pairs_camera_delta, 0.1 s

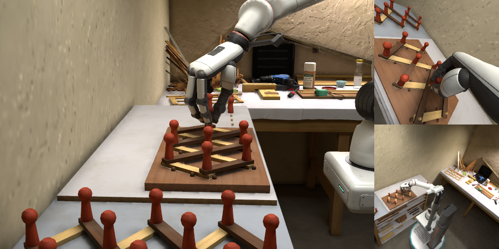R 59 -21 1126, -6 97 25, -89 6 -45, 4, tips 21 53 176, 34 78 178, 9 80 178, -14 60 80, -31 60 72. Base. Camera 363, -1 -97 -25

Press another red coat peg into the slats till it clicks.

position x=+1 y=+6 z=+0 rotation rx=-0.2 ry=+0.2 rz=-0.7 grip=-4 thumb thumb_x=+5 thumb_y=+26 thumb_z=-10 index index_x=-3 index_y=-14 index_z=-6 middle middle_x=-1 middle_y=-13 middle_z=-7 ring ring_x=-1 ring_y=+1 ring_z=-1 little little_x=+1 little_y=+0 little_z=+0 | base forward=+0 left=+0 turn_left=+0.0
